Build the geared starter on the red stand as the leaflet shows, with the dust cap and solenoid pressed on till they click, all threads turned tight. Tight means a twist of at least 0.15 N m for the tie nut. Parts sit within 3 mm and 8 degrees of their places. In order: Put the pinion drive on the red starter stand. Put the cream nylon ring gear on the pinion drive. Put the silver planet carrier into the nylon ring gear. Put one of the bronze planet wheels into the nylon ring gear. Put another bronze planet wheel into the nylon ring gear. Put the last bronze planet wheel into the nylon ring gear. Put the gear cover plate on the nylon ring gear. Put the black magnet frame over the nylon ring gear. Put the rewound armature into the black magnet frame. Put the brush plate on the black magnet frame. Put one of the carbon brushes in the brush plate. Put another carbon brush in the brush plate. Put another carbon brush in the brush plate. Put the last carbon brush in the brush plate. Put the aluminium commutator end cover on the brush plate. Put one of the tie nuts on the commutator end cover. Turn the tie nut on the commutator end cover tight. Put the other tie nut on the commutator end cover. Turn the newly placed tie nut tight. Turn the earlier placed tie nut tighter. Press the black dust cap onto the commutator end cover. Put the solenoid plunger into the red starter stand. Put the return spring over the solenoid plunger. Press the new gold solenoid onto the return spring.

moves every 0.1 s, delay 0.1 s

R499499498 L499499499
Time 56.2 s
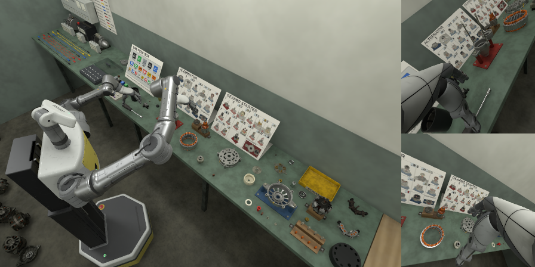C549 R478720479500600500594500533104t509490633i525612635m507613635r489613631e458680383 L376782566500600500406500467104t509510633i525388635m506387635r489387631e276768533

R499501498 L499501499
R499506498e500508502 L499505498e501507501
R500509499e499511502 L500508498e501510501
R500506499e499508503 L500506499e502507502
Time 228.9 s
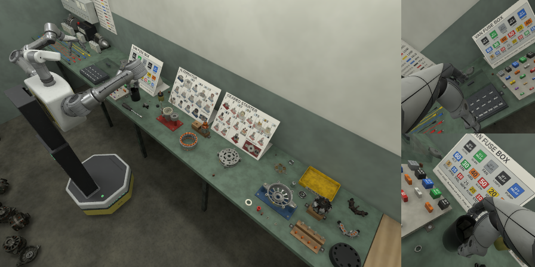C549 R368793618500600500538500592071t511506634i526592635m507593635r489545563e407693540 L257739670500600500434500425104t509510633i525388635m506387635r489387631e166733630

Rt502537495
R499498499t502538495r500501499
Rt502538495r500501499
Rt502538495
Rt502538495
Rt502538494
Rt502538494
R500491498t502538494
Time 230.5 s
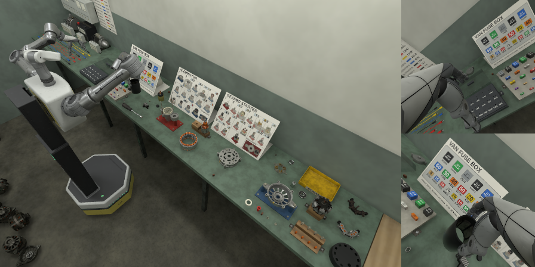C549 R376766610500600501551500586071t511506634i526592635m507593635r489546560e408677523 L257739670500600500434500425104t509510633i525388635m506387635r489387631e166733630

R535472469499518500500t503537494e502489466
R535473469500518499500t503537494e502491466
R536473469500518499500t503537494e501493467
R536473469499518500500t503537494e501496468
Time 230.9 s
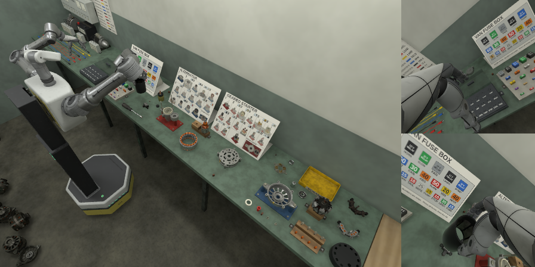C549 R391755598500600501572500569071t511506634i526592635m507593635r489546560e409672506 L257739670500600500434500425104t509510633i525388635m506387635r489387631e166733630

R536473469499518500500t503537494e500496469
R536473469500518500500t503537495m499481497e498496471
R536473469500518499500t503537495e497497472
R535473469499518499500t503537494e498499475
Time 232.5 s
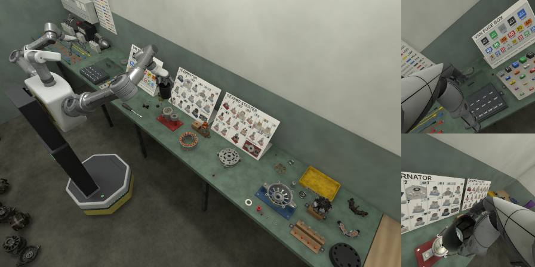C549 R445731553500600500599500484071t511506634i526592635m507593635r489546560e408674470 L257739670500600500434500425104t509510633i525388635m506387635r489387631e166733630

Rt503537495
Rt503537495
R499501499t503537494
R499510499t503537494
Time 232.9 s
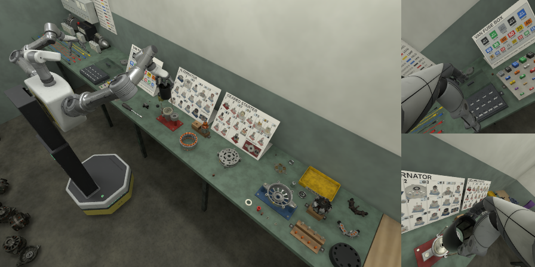C549 R445731553500600500599500484071t511506634i526592635m507593635r489546560e408673470 L257739670500600500434500425104t509510633i525388635m506387635r489387631e166733630

R498519499t503537494
R498523499t503537495
R499525499t503537495
R499526499t503537494
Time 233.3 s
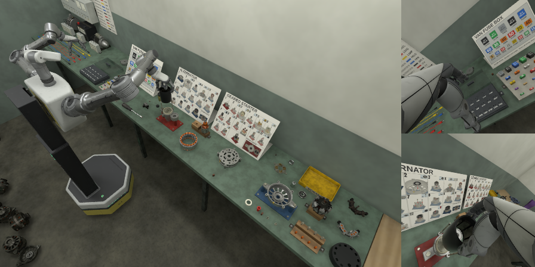C549 R444740553500600500599500484071t511506634i526592635m507593635r489546560e410676471 L257739670500600500434500425104t509510633i525388635m506387635r489387631e166733630

R499526498t502537494
R499526498t502537494e504505509
R498524499t502537495e504504510
R498520499t502537495e504505509
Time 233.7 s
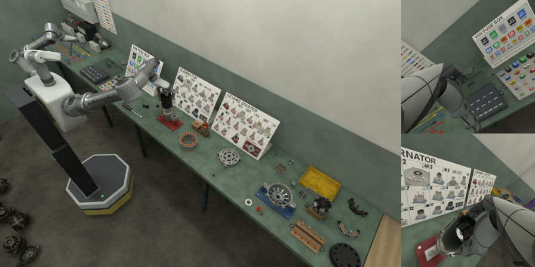C549 R445754553500600500599500484071t511506634i526592635m507593635r489546560e412679473 L257739670500600500434500425104t509510633i525388635m506387635r489387631e166733630

R499513498500501501500t502537494e503504507
R499504499t502537494
Rt502537494
Rt502537495
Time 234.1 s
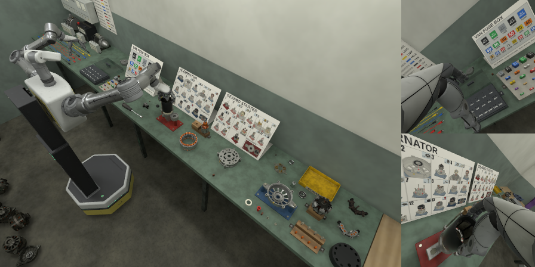C549 R445762553499600500599501483071t511506634i526592635m507593635r489546560e413681475 L257739670500600500434500425104t509510633i525388635m506387635r489387631e166733630

Rt502537495
Rt502537494
Rt502537494
R498495499t502537494
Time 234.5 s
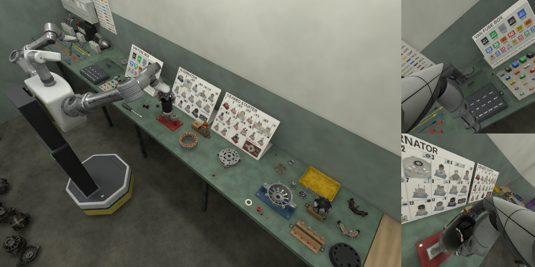C549 R444762553499600500599501483071t511506634i526592635m507593635r489546560e413681475 L257739670500600500434500425104t509510633i525388635m506387635r489387631e166733630

Rt502537495
Rt502537495
R499496499t502537494
Rt502537494
Rt502537494
R499498499t502537495
R500500499500500499500t502537495
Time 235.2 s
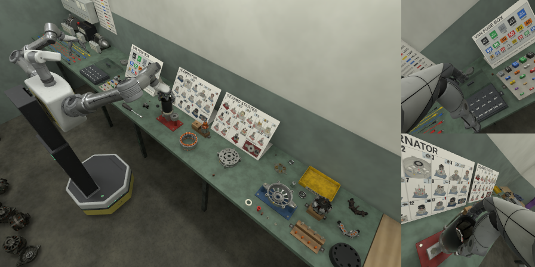C549 R444762553499600500599501483071t511506634i526592635m507593635r489546560e413681475 L257739670500600500434500425104t509510633i525388635m506387635r489387631e166733630

R500501498t502537495
R499501498t502537494
R498502499t502538494
R498502499t502538494
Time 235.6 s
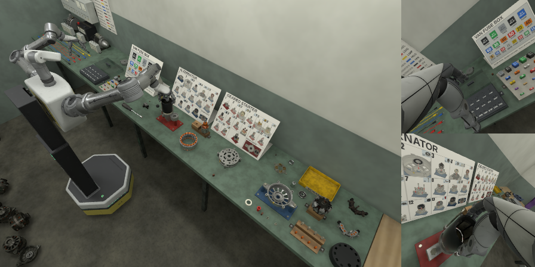C549 R445764553500600500599500483071t511506634i526592635m507593635r489546560e414681476 L257739670500600500434500425104t509510633i525388635m506387635r489387631e166733630

R499501499t502537495
R499500499t502537495
R499501499t502537494
R499501499t502538494
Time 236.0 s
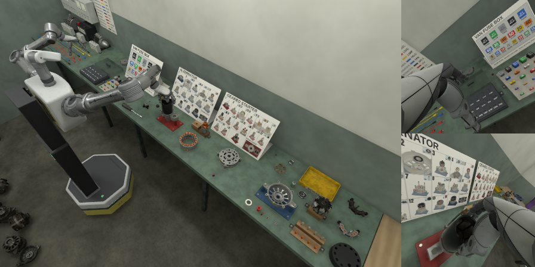C549 R445766553500600500599500483071t511506634i526592635m507593635r489546560e414682477 L257739670500600500434500425104t509510633i525388635m506387635r489387631e166733630

R499499499t502538495
Rt502537495
Rt502537494
Rt502537494
R499496499t502537494
Rt502537495
Rt502537495
Rt502538495
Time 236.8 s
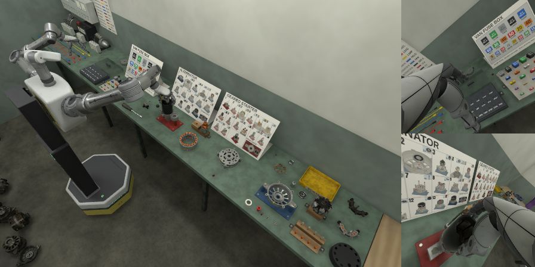C549 R445766553500600500599500483071t511506634i526592635m507593635r489546560e414682477 L257739670500600500434500425104t509510633i525388635m506387635r489387631e166733630

R499499499t502532496i498484499m500484497
Rt500514500i499493500m500493499
R499499499t500499500i500501500m500500501
Rm500501500
Ri500501500
Rt500501500m500501500
Rt500498500i500502500m500502500
Rt499497500i500503500m500503500
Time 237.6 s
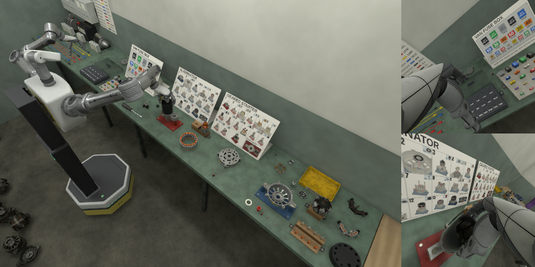C549 R444766553500600500599500483077t511503634i526596636m507597636r489546560e415682477 L257739670500600500434500425104t509510633i525388635m506387635r489387631e166733630

hold
Rt500501500m500501500r500499504
Rr500497506
Rt500503500m500499500r500497507
Ri499500500r500499506
Rr500500505
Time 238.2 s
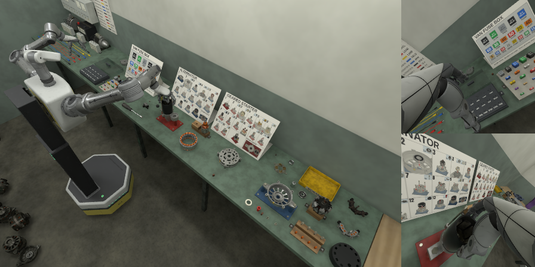C549 R444767553500600500599500483078t511503634i526597636m507598636r489543567e415682477 L257739670500600500434500425104t509510633i525388635m506387635r489387631e166733630

R500500498t500501500
hold
hold
R500486499
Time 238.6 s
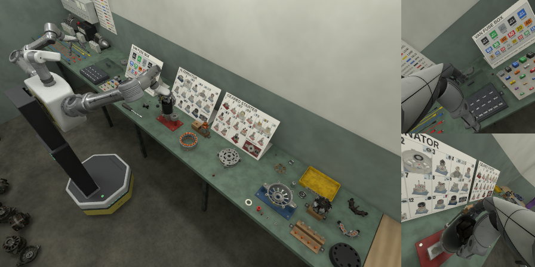C549 R444767553500600500599500483078t511504634i525597636m507597636r489543571e415682477 L257739670500600500434500425104t509510633i525388635m506387635r489387631e166733630

R500471499
R501459498
R505454496500499500500t500502500i500499500m500498500r500500501
R521463489t501505500i500495500m500495500
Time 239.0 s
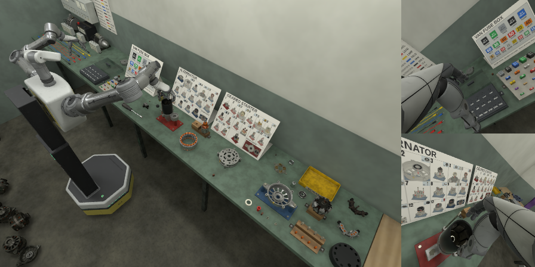C549 R445756553500600500599500483077t511504634i525597636m507597636r489543571e413680473 L257739670500600500434500425104t509510633i525388635m506387635r489387631e166733630

R537478481500498500500t501508500i500492500m500492500e496501484
R546493476500497500500t502510500i500490500m500490500
R549502475500497500500t502511501i500490500m500489500
R550506474500498500500t500501500i500498500m500499499
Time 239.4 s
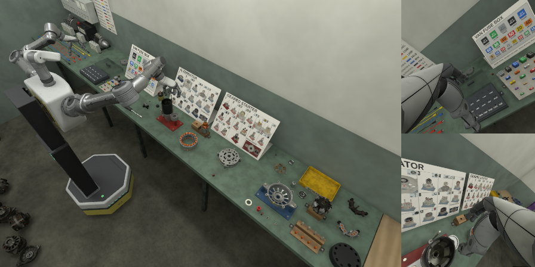C549 R459745546500600500599500486061t512512634i525589636m507589636r489543572e411680466 L257739670500600500434500425104t509510633i525388635m506387635r489387631e166733630

R550507474500498499500t500509499i500496499m500496498r500500499
R549506475501497498500t500499500i500498500m500498500
R550506475501497498500t500503500i500495500m500496501
R550507474501497499500t500501500i500499500m500500501e505508504
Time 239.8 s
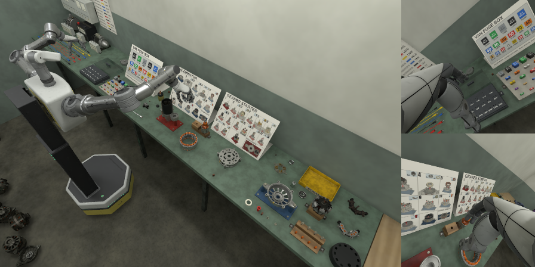C549 R483748534499600500600501491048t513519634i525583635m507583635r489543571e413687462 L257739670500600500434500425104t509510633i525388635m506387635r489387631e166733630

R549509475500497499500t501517497i500493499m500494498r500500499
R547515476500498498500t500501500i500499500m500498500r500500501
R542524479501498498500t500501500i500499500m500498500r500500501
R533535483t499494501i500502501m500501501
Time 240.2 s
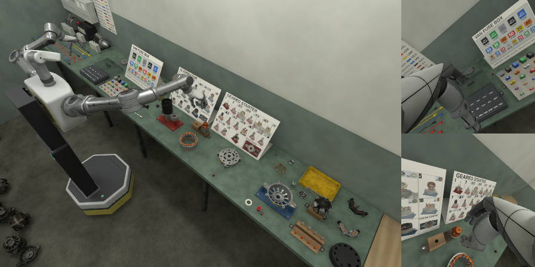C549 R502752524499600499600501495034t515528633i525578635m507579634r489543570e415690465 L257739670500600500434500425104t509510633i525388635m506387635r489387631e166733630

R522542488500499499500
R511539493
R502531498
R499517499
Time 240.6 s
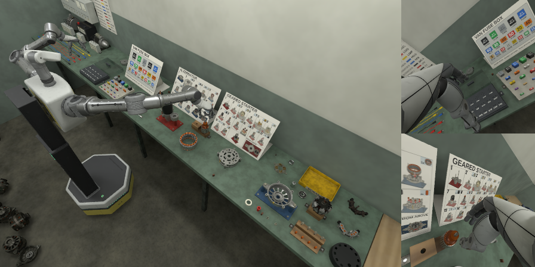C549 R513769519499600499600501496041t514522634i525580636m507580635r489543571e419699469 L257739670500600500434500425104t509510633i525388635m506387635r489387631e166733630

R498505499501500499500
hold
R499499500
R499500500
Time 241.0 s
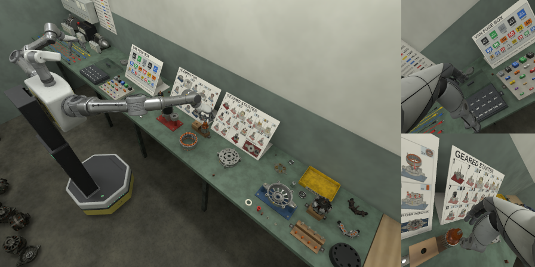C549 R513773519500600500600500496042t514522634i525580636m507580635r489543571e420700469 L257739670500600500434500425104t509510633i525388635m506387635r489387631e166733630

R499507502
R499514503
R499516502
R499516500e503504508
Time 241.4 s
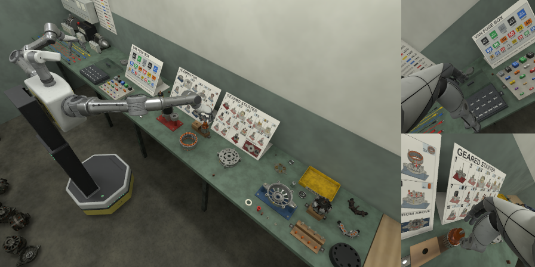C549 R513776520500600500600500496042t514522634i525580636m507580635r489543571e420702470 L257739670500600500434500425104t509510633i525388635m506387635r489387631e166733630

R498515500500500499500
R498513500
R499508499
hold
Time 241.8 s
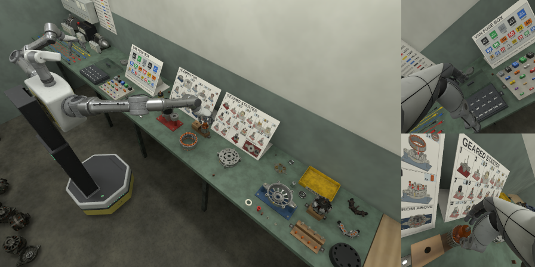C549 R513784520500600500600500496042t514522634i525580636m507580635r489543571e421704472 L257739670500600500434500425104t509510633i525388635m506387635r489387631e166733630

hold
Rt500502501i500497500m500498500
Rt501505501i500494500m500495500
Rt501505500i500494500m500495500
Rt501506500i500494500m500495500
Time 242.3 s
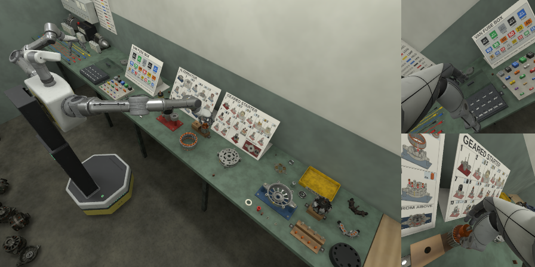C549 R513784520500600500600500496035t514525635i525576636m507576635r489543571e421704472 L257739670500600500434500425104t509510633i525388635m506387635r489387631e166733630

Rt501505500i500494500m500495500
Rt501505500i500494500m500495500
Rt500499500i500493500m500495500
Ri500496500m500495500
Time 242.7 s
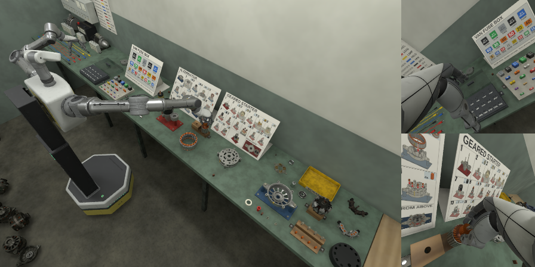C549 R513784520500600500600500496024t515530635i525569636m507571635r489543571e421704472 L257739670500600500434500425104t509510633i525388635m506387635r489387631e166733630

Rt501510498i500496499m500497499r500500499
Rt503526493i499492497m500494497r500500497
Rt504537486i498486494m500488494
Rt504536485i497483493m499484492r500500497
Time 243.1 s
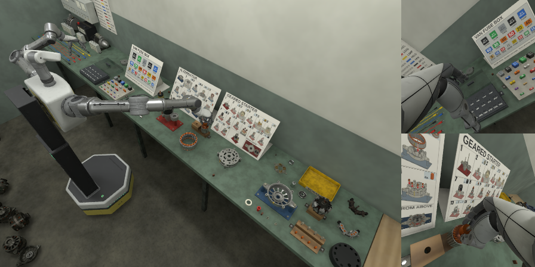C549 R513784520500600500600500496020t515532634i526567636m507569636r489544569e421704472 L257739670500600500434500425104t509510633i525388635m506387635r489387631e166733630

Rt504535485i496480492m499482491r500500497
Rt504534486m499482492r500500497
Rt504534485r500500497
Rt504535485r500501497
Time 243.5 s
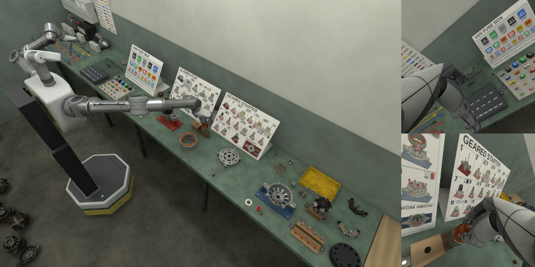C549 R513784520500600500600500496019t516533634i526567636m507569635r489544566e421704472 L257739670500600500434500425104t509510633i525388635m506387635r489387631e166733630

Rt504535485r500501497
Rt504534485r500501497
Rt504534485
Rt504534485r500501498
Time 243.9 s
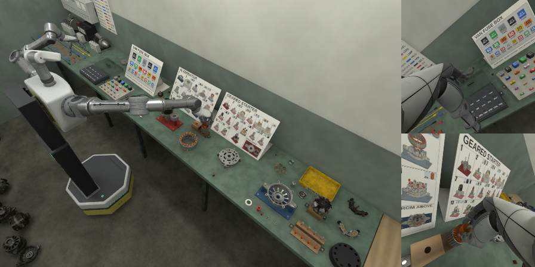C549 R513784520500600500600500496019t516533634i526567636m507569635r489545562e421704472 L257739670500600500434500425104t509510633i525388635m506387635r489387631e166733630

Rt504534486
R498498500t504534486r500502499
Rt504534486
Rt504534485
Rt504534485
Rt504534485
Rt504534486
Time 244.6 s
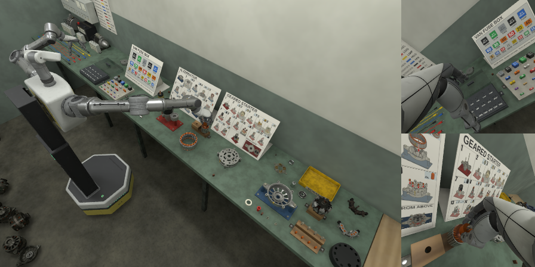C549 R513784520500600500600500496019t516533634i526567636m507569635r489547560e421704472 L257739670500600500434500425104t509510633i525388635m506387635r489387631e166733630

R499491500t504534486
R499479500t504534486
R498463500500500500500t504534486
R495448501t504534486
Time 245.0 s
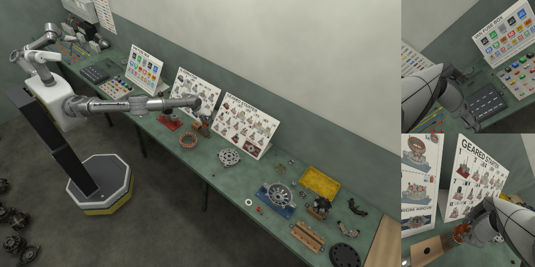C549 R513780520500600500600500496019t516533634i526567636m506569635r489547560e421703471 L258739670500600500434500425104t509510633i525388635m506387635r489387631e166733630

R490444504t504534486
R484446507t504534486
R477451510t504534486
R471455514500501500500t504534486
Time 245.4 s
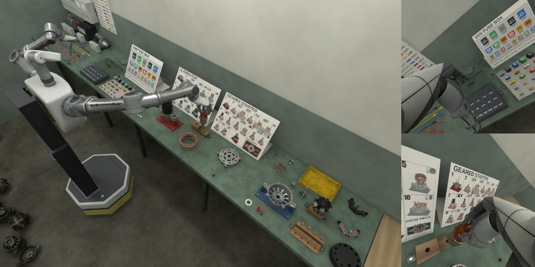C549 R509759522500600500600500496019t516533634i526567636m506569635r489547560e417695467 L257739670500600500434500425104t509510633i525388635m506387635r489387631e166733630

R464461517t504534486
R459466518t504534486e492483495
R457470519499501501500t503534486e492484498
R457471520t503534486e494486500
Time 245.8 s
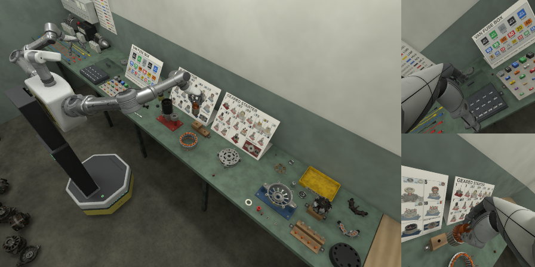C549 R494744529501600500600499495019t516533634i526567636m506569635r489547560e413688462 L257738670500600500434500425104t509510633i525388635m506387635r489387631e166733630

R457472521t503534486e494487501
R456472520500501501500t503534486e495487503
R456472520t503534486e496488505
R456472520t503534486e496487508
